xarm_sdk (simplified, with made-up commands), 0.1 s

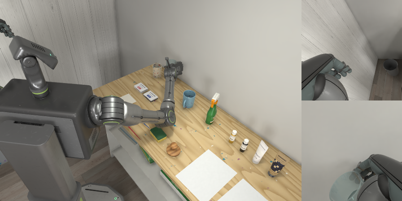R 879 -487 1028, 75 45 -49, 52 -86 1, 70, tips 18 11 148, 25 98 149, 5 100 149, -15 98 145, -33 95 130. L 445 405 1392, 0 0 -100, -100 0 0, 114, tips 18 13 147, 25 -124 148, 5 -124 149, -15 -125 145, -33 -123 122. Camera -588 -519 2015, 73 9 -68, 13 -99 1
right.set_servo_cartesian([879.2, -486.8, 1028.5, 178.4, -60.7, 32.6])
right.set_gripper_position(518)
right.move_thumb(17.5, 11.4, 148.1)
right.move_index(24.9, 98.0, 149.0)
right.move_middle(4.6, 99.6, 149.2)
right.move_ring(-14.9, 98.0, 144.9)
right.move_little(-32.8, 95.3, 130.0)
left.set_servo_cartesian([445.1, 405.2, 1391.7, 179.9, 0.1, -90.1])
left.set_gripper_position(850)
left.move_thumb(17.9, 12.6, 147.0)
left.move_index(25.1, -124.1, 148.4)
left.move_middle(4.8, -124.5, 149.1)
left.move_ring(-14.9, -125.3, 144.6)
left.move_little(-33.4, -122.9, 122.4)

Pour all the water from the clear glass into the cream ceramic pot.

right.set_servo_cartesian([891.9, -471.4, 1029.3, 169.8, -53.6, 38.8])
right.set_gripper_position(406)
right.move_thumb(19.3, 39.8, 144.1)
right.move_index(25.0, 83.3, 147.9)
right.move_middle(4.9, 90.4, 147.9)
right.move_ring(-14.0, 93.1, 144.0)
right.move_little(-32.7, 95.7, 130.1)
left.set_servo_cartesian([444.7, 405.7, 1391.6, 180.0, 0.0, -90.1])
